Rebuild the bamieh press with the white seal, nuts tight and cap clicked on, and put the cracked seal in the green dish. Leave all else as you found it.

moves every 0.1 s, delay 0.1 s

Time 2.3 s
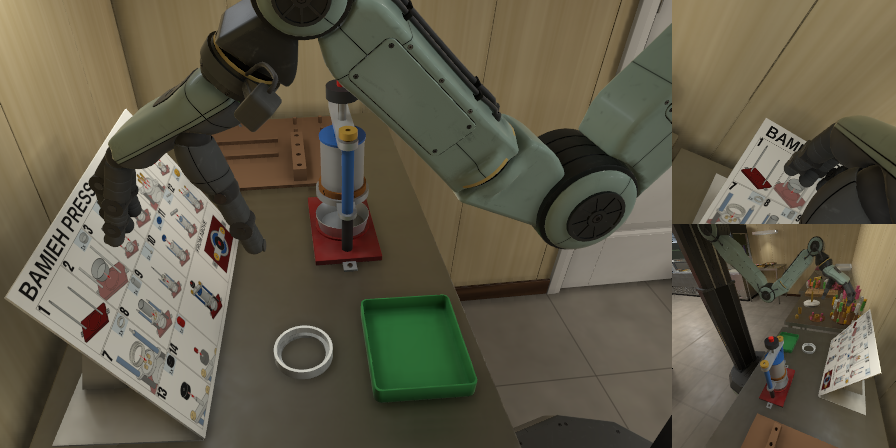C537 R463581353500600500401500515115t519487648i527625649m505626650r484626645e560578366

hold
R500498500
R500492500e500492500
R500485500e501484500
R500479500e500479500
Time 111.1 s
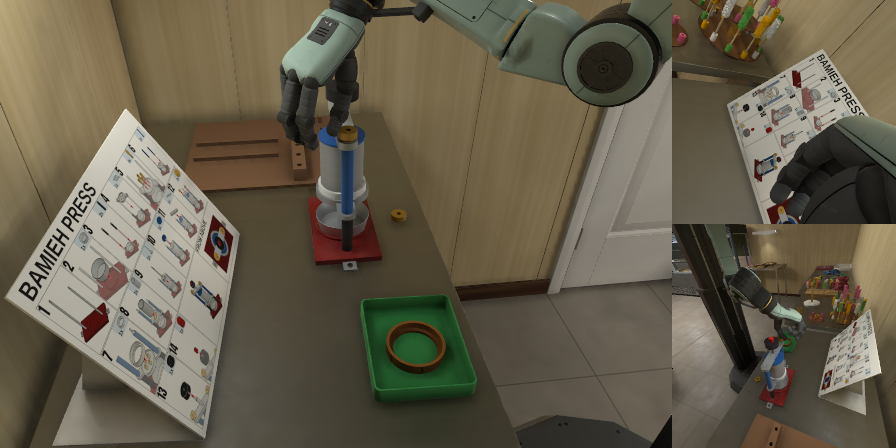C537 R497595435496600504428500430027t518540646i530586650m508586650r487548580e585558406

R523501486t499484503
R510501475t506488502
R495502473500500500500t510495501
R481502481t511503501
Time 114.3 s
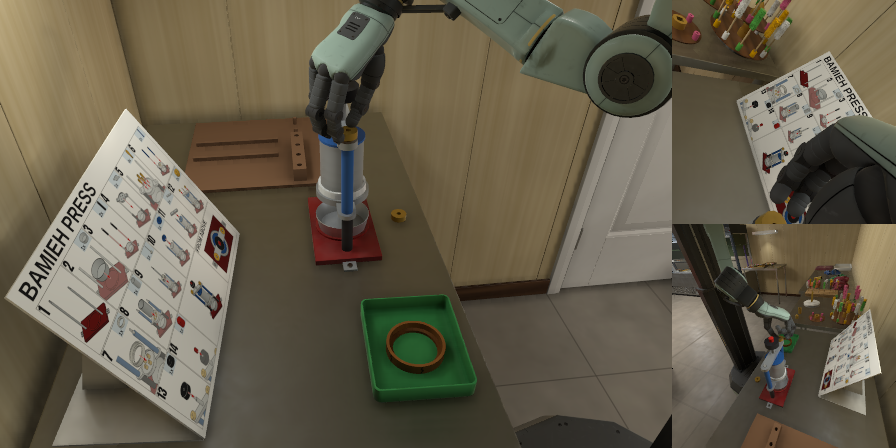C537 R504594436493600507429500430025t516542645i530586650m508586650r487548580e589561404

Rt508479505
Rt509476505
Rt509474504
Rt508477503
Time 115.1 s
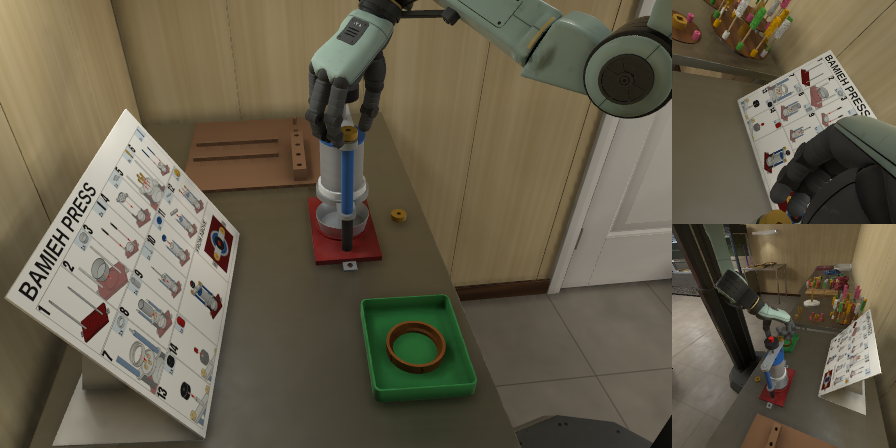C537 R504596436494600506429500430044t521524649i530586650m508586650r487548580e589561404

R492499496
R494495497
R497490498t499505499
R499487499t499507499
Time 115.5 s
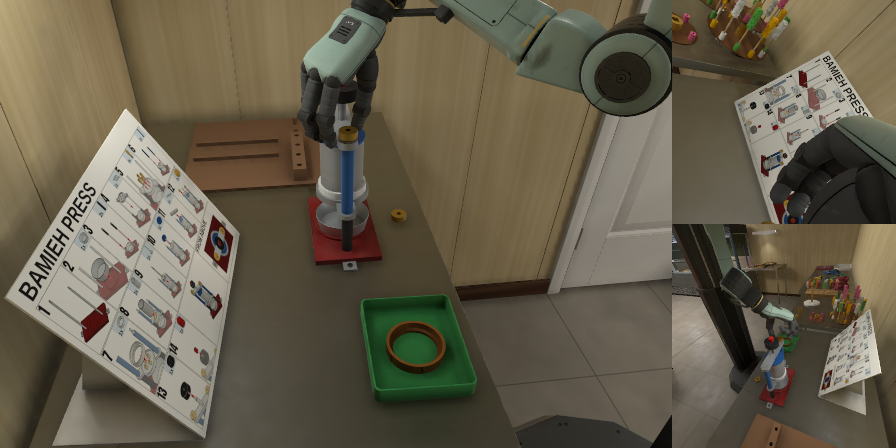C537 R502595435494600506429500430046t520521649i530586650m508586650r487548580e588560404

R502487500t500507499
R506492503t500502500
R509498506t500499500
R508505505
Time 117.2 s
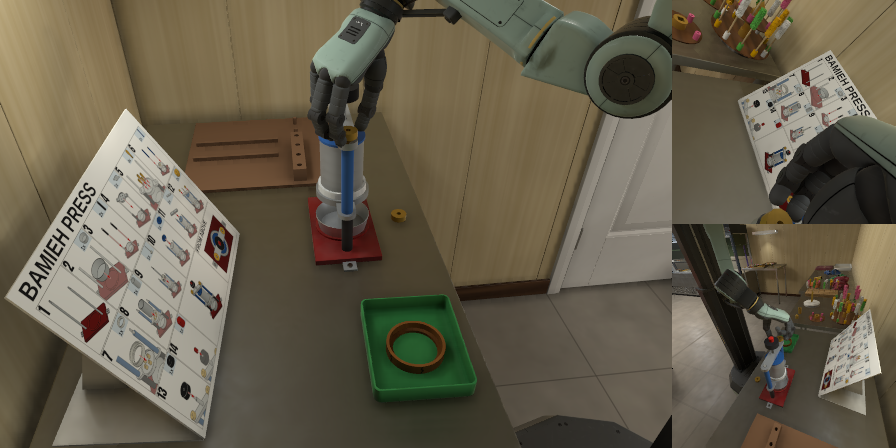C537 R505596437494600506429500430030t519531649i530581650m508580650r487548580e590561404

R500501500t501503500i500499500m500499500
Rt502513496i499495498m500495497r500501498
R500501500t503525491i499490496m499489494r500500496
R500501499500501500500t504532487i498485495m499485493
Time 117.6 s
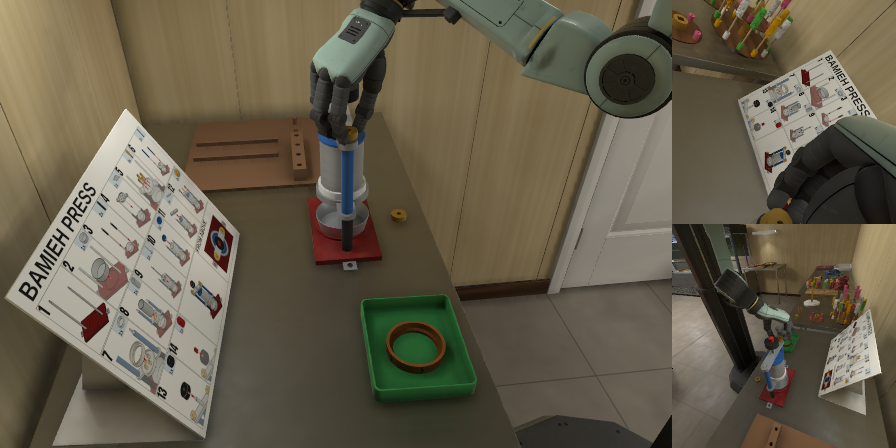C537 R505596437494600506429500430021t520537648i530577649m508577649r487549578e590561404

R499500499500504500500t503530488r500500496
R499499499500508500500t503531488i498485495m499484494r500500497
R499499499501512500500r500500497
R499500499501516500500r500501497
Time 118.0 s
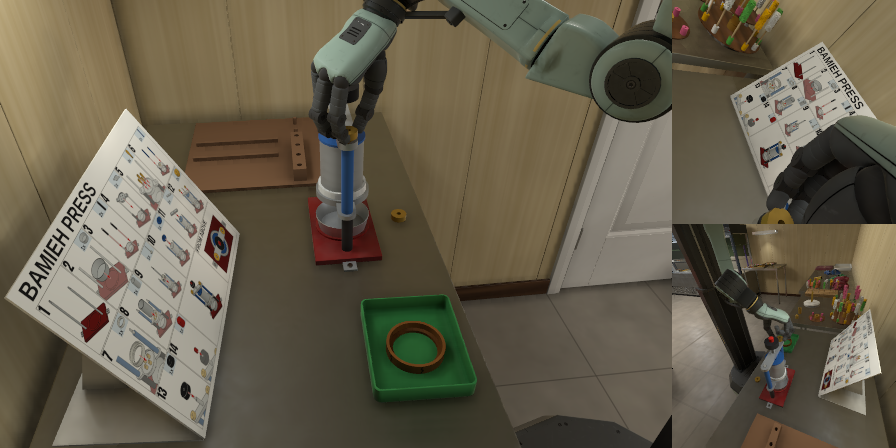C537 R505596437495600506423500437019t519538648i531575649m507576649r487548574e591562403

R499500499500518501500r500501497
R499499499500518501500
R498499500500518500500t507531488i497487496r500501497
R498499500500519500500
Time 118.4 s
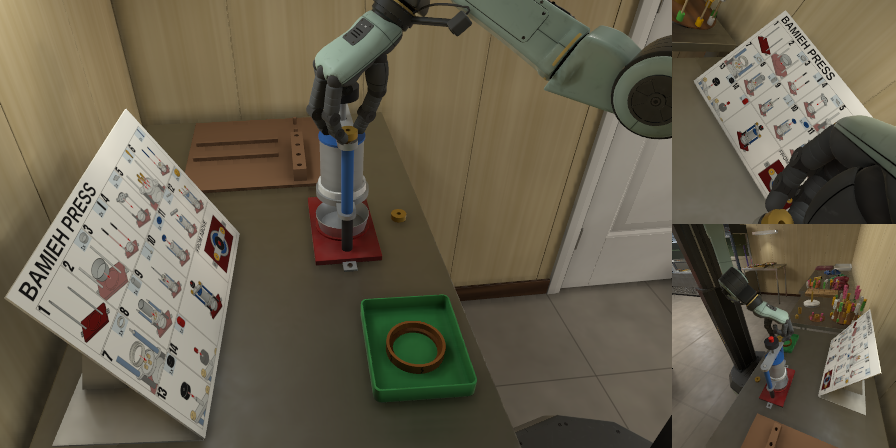C537 R505596436496600508409500459018t516538648i531574649m507575649r487549571e596564398

R498499500501519500500
R498499500501518500500t509531488r500501498
R498499500501514501500
R499499501500510501500
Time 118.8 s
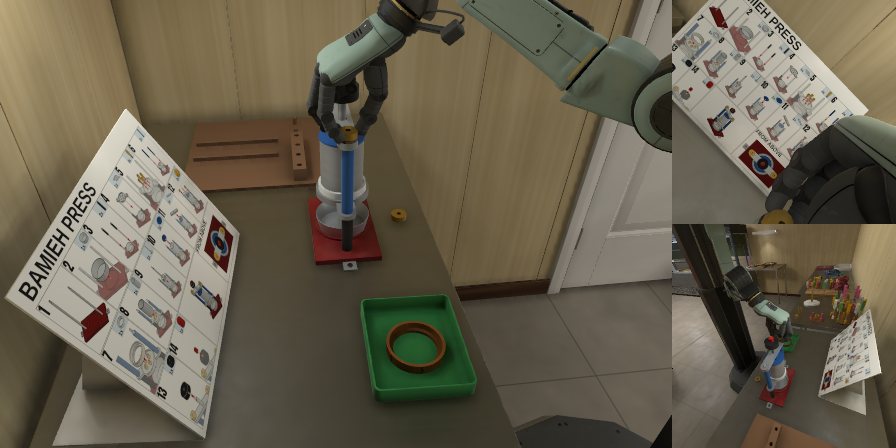C537 R505596436499600508401500487018t515537648i531574649m507575649r487551568e601566392

R499499501500506500500
hold
Rt510532488r500501500
hold
Rt508524492i498490497m501490496
Rt503508498i499497499m500496499r500499500
Rt500499500i500501500m499500500r500499500
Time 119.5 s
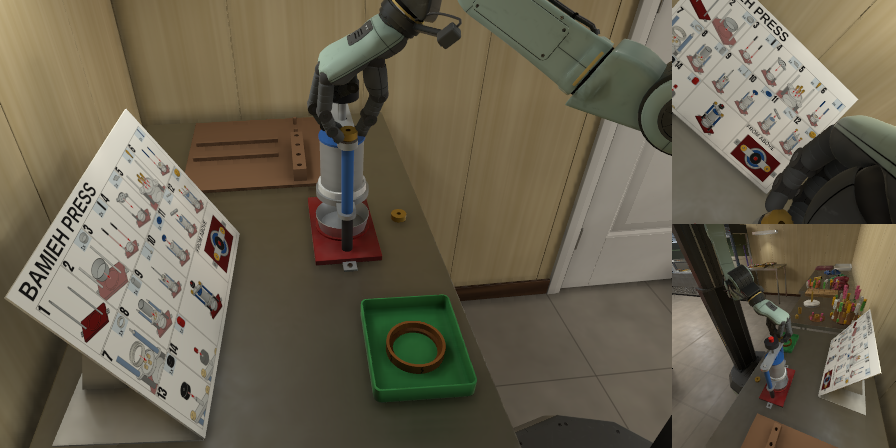C537 R505596436499600508400500492019t516537648i531574649m507575649r487552567e601567391

Rm499500500
Rt500500499i500501500m500501500
Rt500500499i500501500
Rt500498500i500503500m500503500
R499495500t501493500i499508500m500507500r500499504
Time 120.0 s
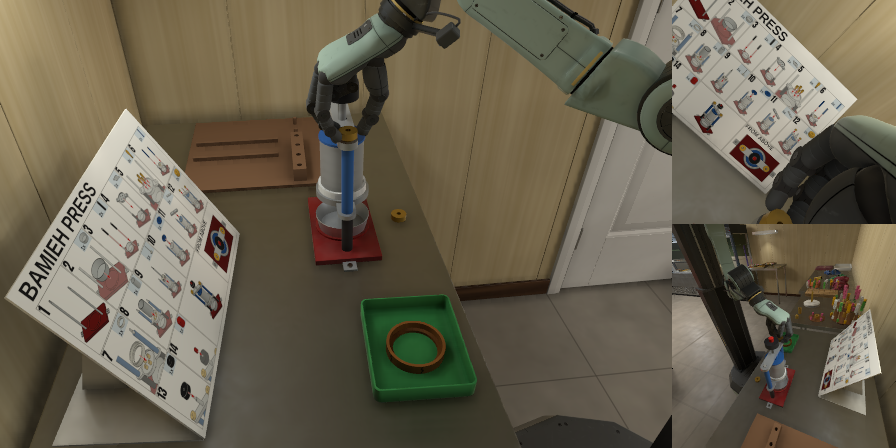C537 R505596436499600509400500492024t516534648i532577649m507577649r487551567e601567392

R499489500t503489501i499513500m501511500r500499506
R501483500t503488501i499514501m501513501r500499508
R506479500t502489501i500512501m501513501r500499507
R518482501500497500500t501492500m501509500r500499506
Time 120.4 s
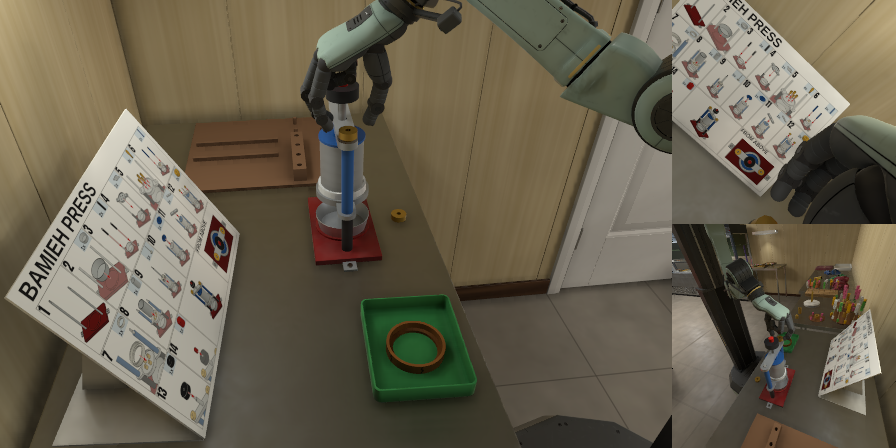C537 R506589436499600509400500492051t518522649i531592650m507591650r487549575e600566393

R531490503499494499500r500499504
R539503507499492499500t501498500
R540514511499491499500
R537525514498488499500
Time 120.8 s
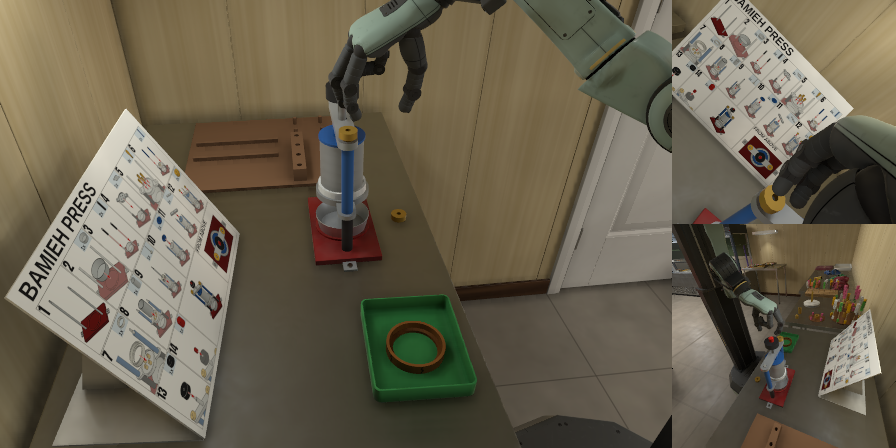C537 R519588438498600508402500482060t519517649i531595650m508596650r487549579e605567392

R533533517498486499500
R529538519498485498500
R525539520499484498500
R520541520499484498500
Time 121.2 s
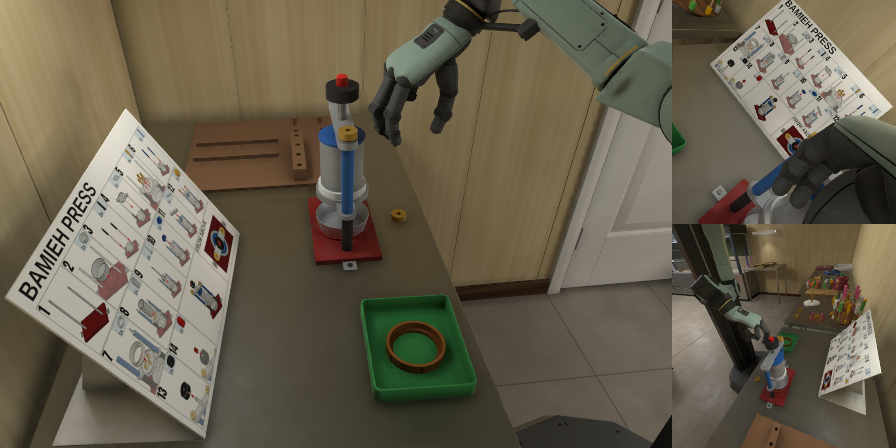C537 R533603446498600505408500461060t519517649i531595650m508596650r487548579e610568392

R514543519498485498500
R505541518499486499500
R497538516499487499500
R492535514500489499500
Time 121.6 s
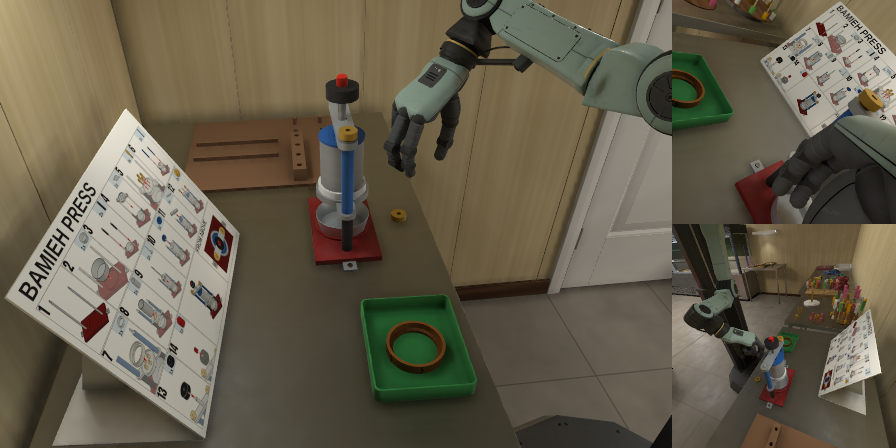C537 R538622454499600502419500441060t519517649i531595650m508596650r487548579e606566401

R489531512500491499500
R488529510500492500500
R489528509500493500500
R492526507500495500500
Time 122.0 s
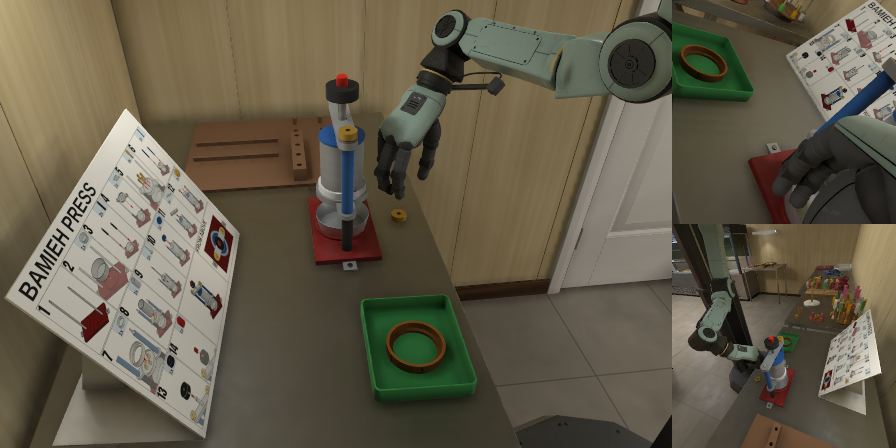C537 R533638460500600500429500429060t519517649i531595650m508596650r487549579e596559415

R493525506500496500500
R496522504
R498517501500499500500
R500510500
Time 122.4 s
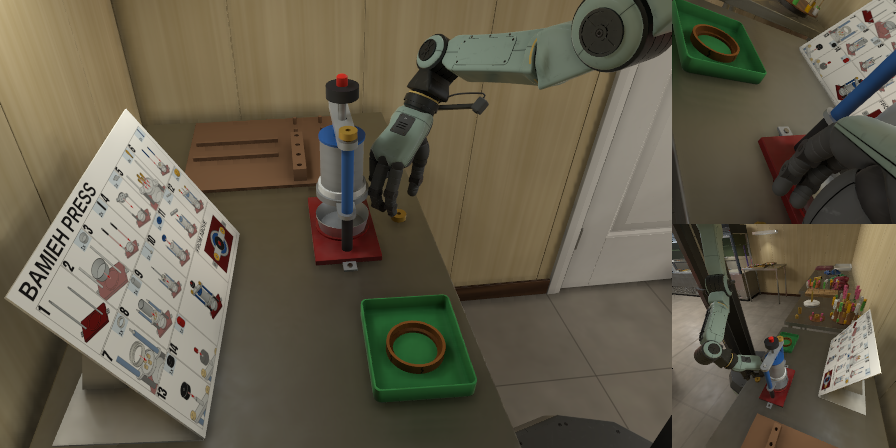C537 R531648462500600499432500426060t519517649i531595650m508596650r487549579e590553424

hold
hold
hold
R500504500t500501500i500499500m500499500
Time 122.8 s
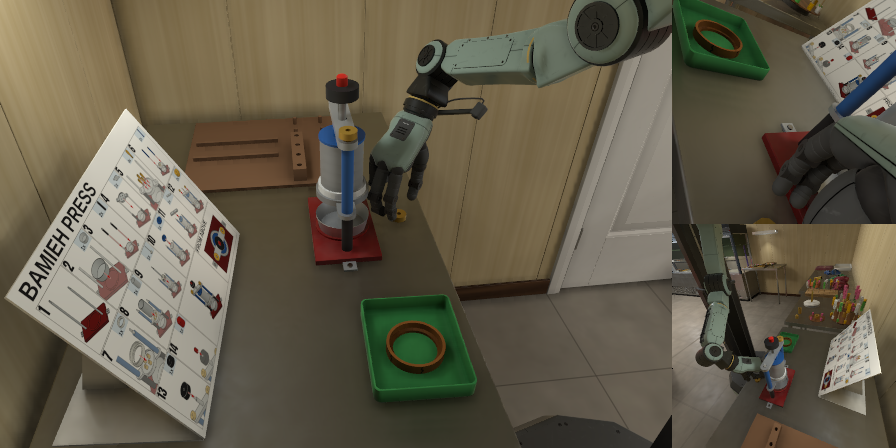C537 R531648462500600500432500426060t519517649i531595650m508596650r487549579e590553424

R500509500t500505500i500495500m500496500
R500512500t500508500i500492500m500493500
R500512500t500511500i500490500m500490500
R500509500t500511500i500489500m500489500
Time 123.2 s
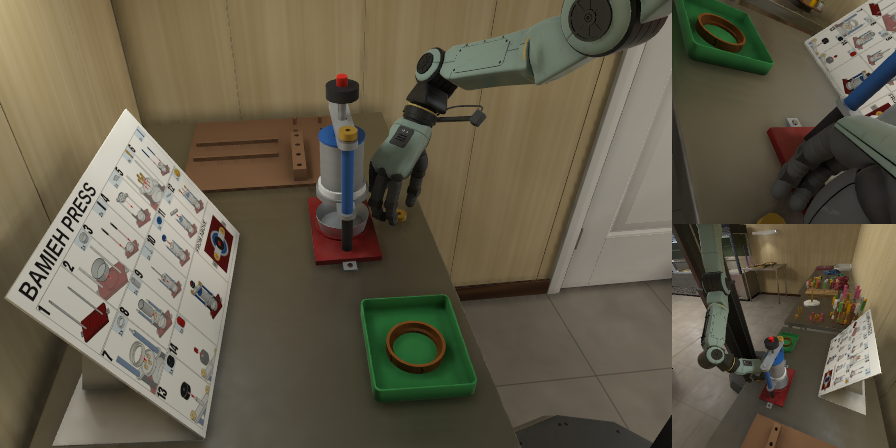C537 R531653462500600500432500426049t520522649i531589650m508591650r487549579e588551426

R500505500t500510500i500489500m500489500
Rt500510500i500494500m500489500
Rt500503500i500494500m500495500
R500500500t500504500i500495500m500495500
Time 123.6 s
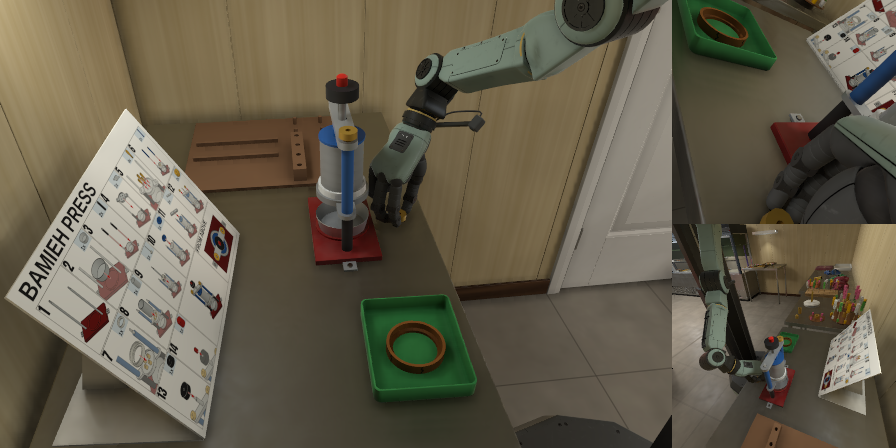C537 R531655462500600500432500426025t520534649i531579650m508577650r487549579e587549429

Rt500502499i500497499m500499499
Rt501511497i499495498m500496498r500500498
Rt502518494i498493497m500493497r500500496
Rt502518494i498492497
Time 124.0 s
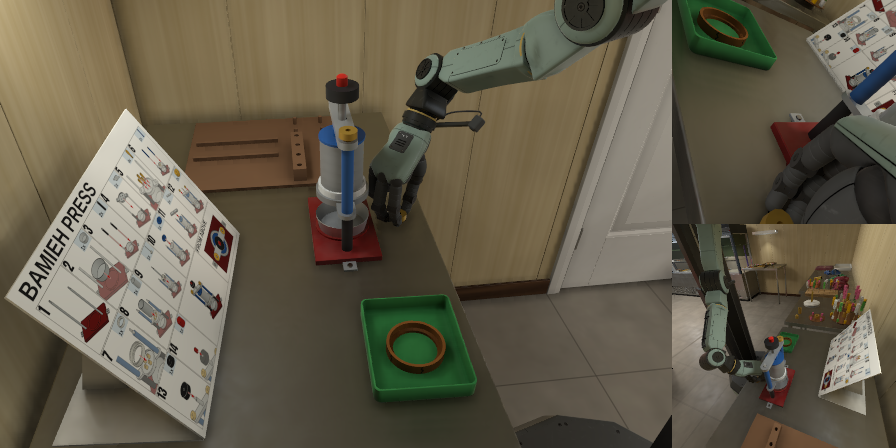C537 R531655462500600500432500426021t520536648i531577650m508576649r487549577e587549429

R500498500t502518495i499490497m499492497r500500496
R500494500t501510497i499492498m499494498r500500497
R500489500r500500497
R501480501m500494498r500501497
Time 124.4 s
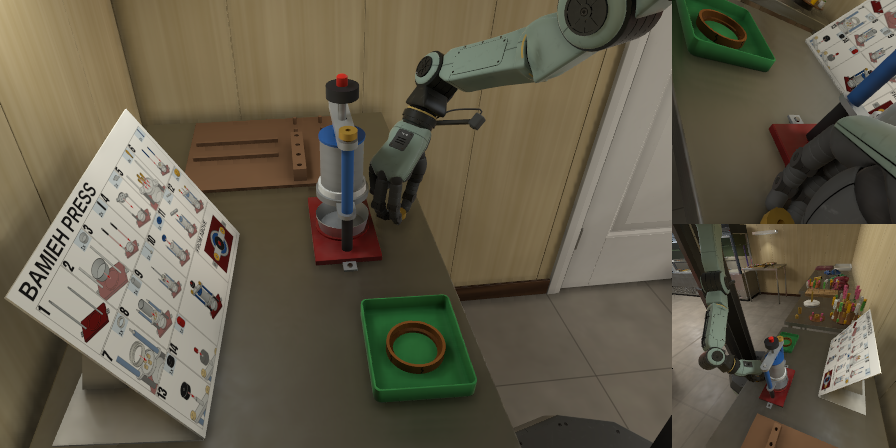C537 R530653462500600500432500426020t520537648i531576650m508575649r487549573e587550428

R504473503500501500500t501513497r500501497
R508466506500503500500t501515496i499492498m500493498r500501497
R511461508500503500500t501517495i499491497m500492497r500501497
R512456511500504500500
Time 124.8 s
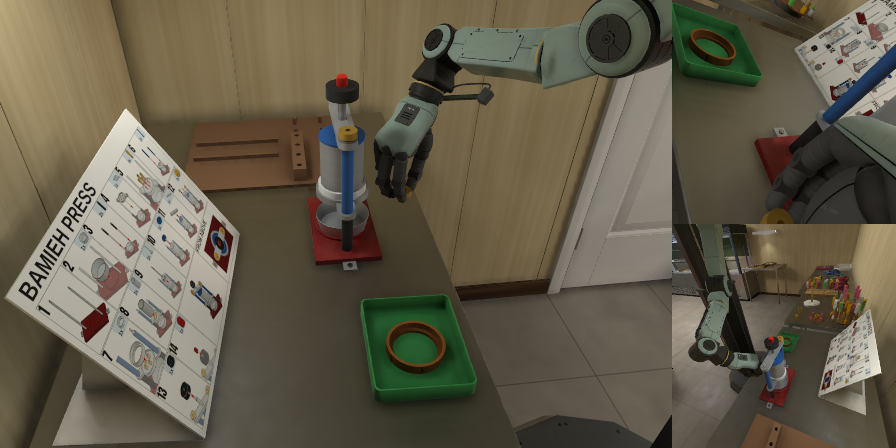C537 R534637464500600501430500428020t520537648i531576650m508575650r487550569e595557419

R510452513499505500500r500501498
R504450513499505500500t501517495r500502499
R494449512500505499500
R484450510500506499500
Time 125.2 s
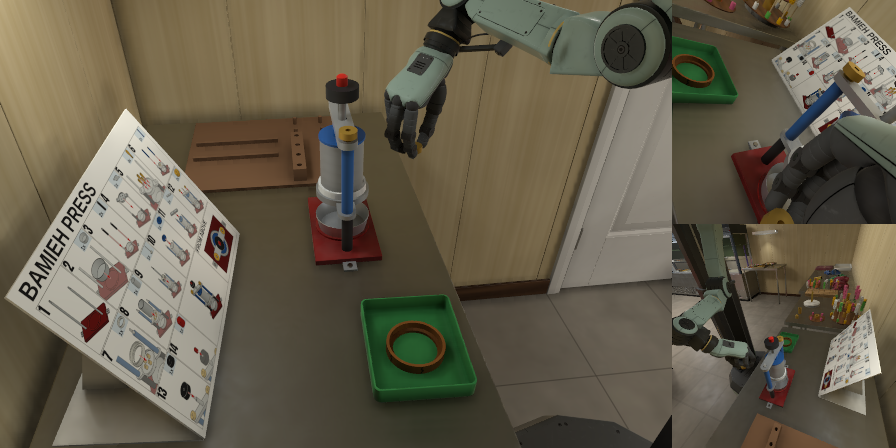C537 R536618469499600501425500433019t520537648i532575649m508575649r487552568e598558418

R476452509499506500500
R470456508499506500500
R466459507500506500500
R463465504500505500500
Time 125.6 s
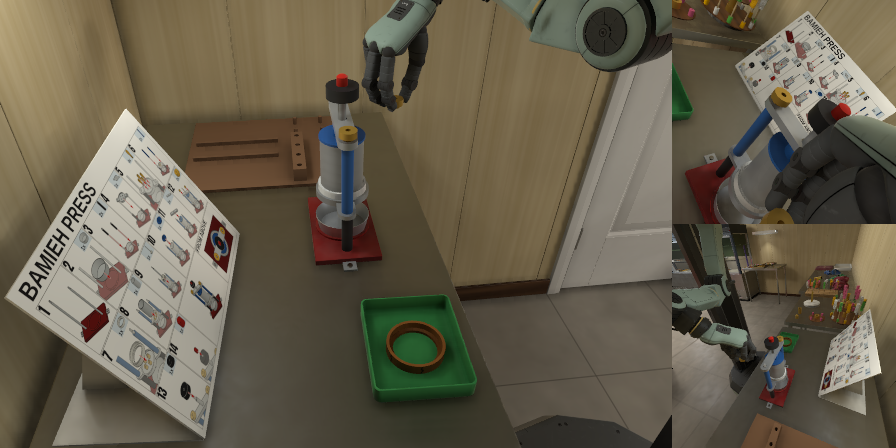C537 R525597473500600500420500441019t520537648i532575649m508575649r487552568e593554423

R458475501500504500500
R458486498500503500500
R462497496500502501500
R472505496500502501500
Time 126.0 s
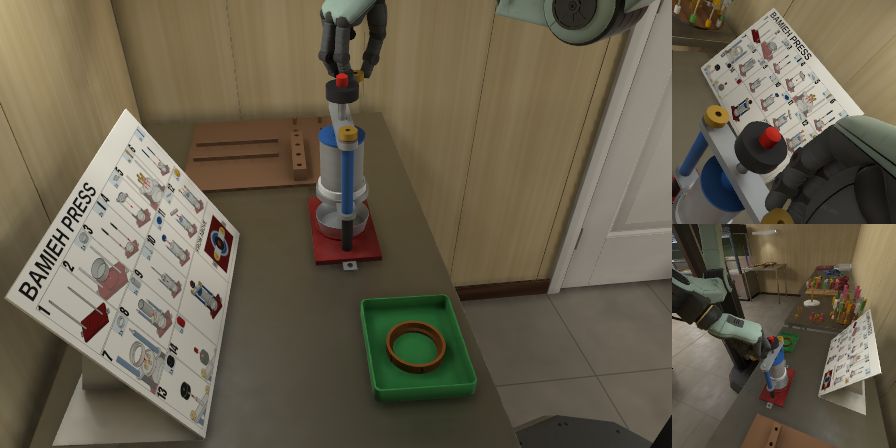C537 R507588473501600500416501445019t520537648i532575649m508575649r487552568e582548428

R486511498
R496511500
R500506500
Rt501515496i498492498m500493497
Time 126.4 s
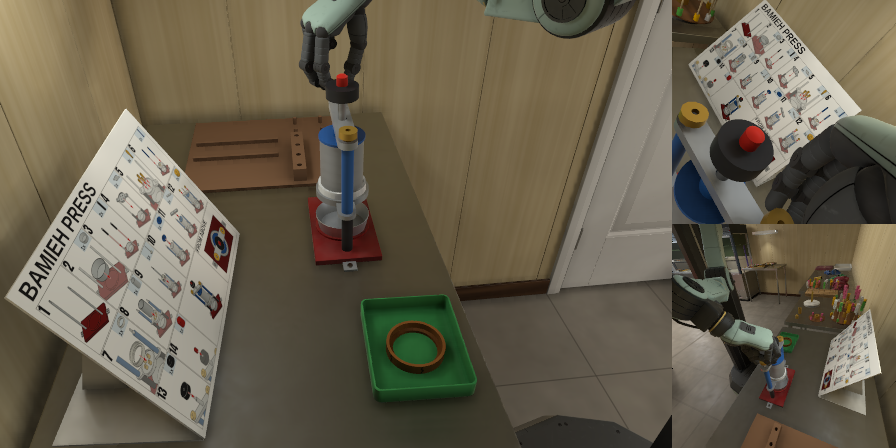C537 R501592473500600500416500447019t520537648i532575649m508575649r487552568e578545428

Rt500511497i498494499m500495498
hold
hold
R501501500
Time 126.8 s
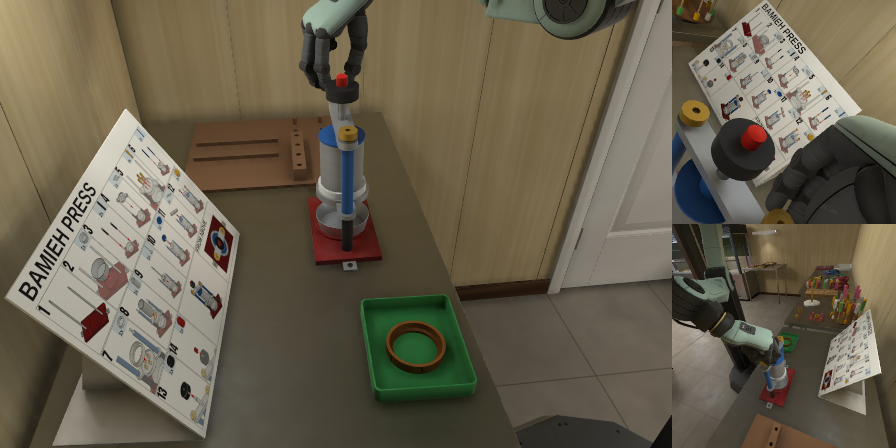C537 R501592472500600500416500446020t520537648i531576650m508575649r487552568e579546428

hold
R501502500
R500504500
R500505500
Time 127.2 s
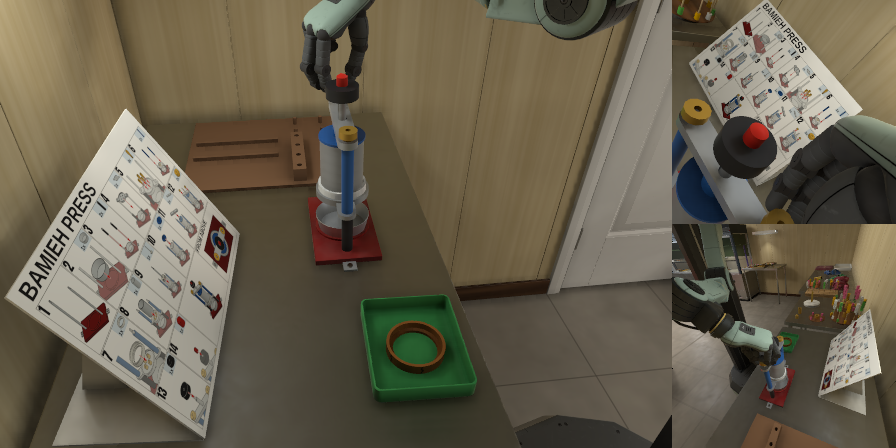C537 R501593473500600500416500446020t519537648i531576650m508575649r487552568e579546428

R500504500
R500504500
R500503500
R501502500t501512497i499492498m500494498
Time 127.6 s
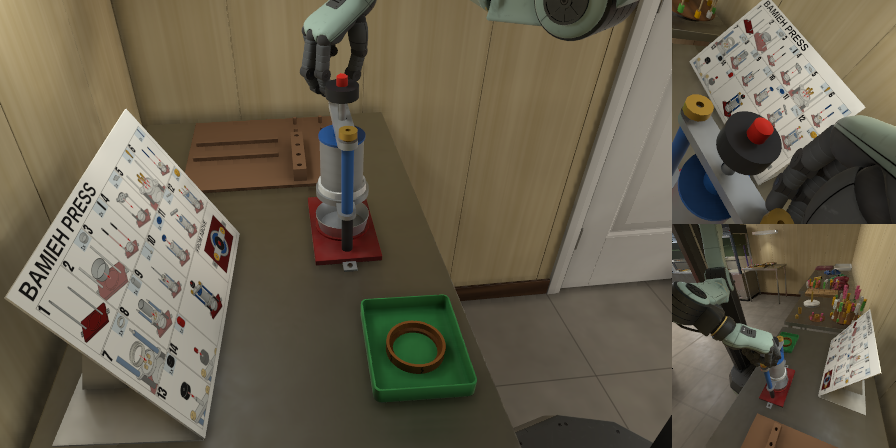C537 R501595472500600500416500446020t520536648i531576650m508575649r487552568e579546428

R500501500500502500500t501514496i499491497m500493497
R500501500500505500500t501516496m500492497
R501501500500509500500t501517495i498491497
R500501501500513500500
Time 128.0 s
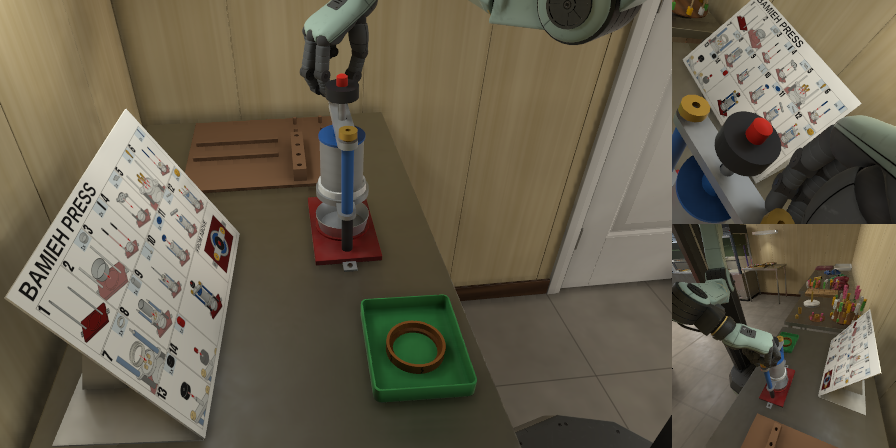C537 R501595472500600500412500453019t519537648i531575650m508575649r487552568e581548426

R500501500500516500500
R500501500500517500500
R500501500500517500500
R500501500500517500500
